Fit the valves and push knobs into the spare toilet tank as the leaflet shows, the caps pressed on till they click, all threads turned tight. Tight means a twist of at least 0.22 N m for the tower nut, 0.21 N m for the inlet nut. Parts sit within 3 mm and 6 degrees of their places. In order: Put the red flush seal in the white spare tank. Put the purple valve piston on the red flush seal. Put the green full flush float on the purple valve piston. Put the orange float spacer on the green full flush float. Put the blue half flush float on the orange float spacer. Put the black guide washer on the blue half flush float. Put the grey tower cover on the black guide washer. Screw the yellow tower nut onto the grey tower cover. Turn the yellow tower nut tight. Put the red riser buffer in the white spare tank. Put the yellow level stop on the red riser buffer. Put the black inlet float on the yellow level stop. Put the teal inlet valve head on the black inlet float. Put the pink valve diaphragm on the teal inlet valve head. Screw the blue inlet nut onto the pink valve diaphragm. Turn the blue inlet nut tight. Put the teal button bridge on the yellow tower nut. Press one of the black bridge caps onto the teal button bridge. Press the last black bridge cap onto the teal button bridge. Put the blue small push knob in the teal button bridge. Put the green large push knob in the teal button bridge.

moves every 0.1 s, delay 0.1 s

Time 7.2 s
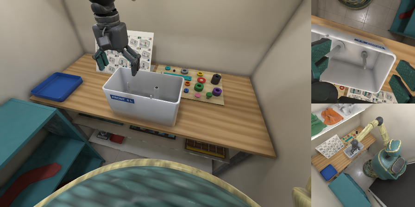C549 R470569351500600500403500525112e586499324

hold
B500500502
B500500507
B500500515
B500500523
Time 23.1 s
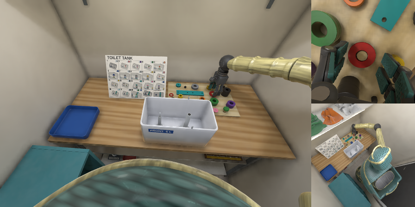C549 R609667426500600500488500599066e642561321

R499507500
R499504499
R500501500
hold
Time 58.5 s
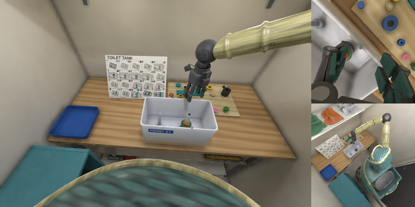C549 R551619371500600500591500542071e633506302

R513528544
R511538537
R508546529
R507550522
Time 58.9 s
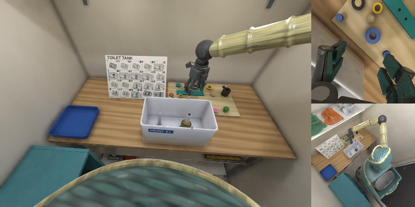C549 R557630391500600499591501542072e630517313

R505551515
R503547510
R501537505
R500526502
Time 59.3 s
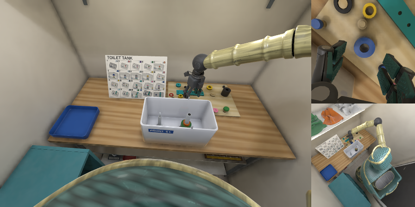C549 R559653398500600499591501541072e627531324

R500514500
hold
hold
hold
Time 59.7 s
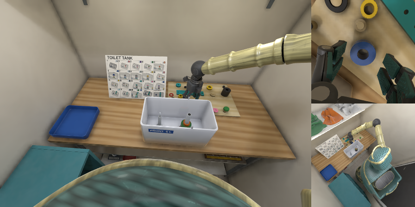C549 R559658399500600500591500541072e626533325

R500510500
R500520499
R500524499
R500521500
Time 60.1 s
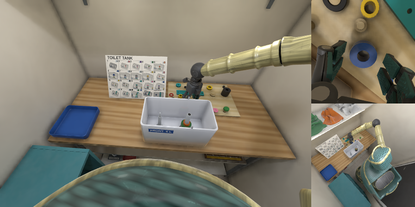C549 R559662399500600500591500542071e626535326

R499514499
R499506499e496500503
R500501500
hold
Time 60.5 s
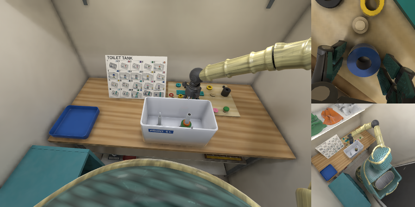C549 R559669398500600500591500541072e625538328

hold
R500500500500500500474
hold
R499499500
